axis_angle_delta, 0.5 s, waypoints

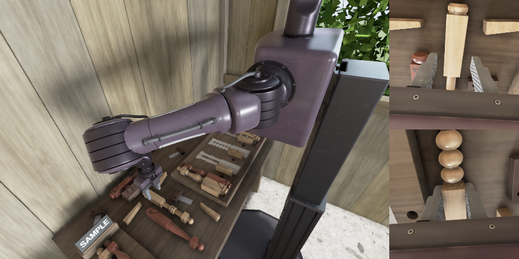R 252 -398 820, 0 0 -100, 0 -100 0, 29. L 427 303 865, 0 0 -100, 0 -100 0, 47. Base. Camera -32 596 1546, 48 -65 -59, -83 -56 -6

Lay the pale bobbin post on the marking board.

right position: 0.0 3.1 7.4; gripper: 0.0
left position: 0.0 0.0 0.0; rotation: -0.34 -0.76 0.55 0.1
base: 0.0 0.0 0.0
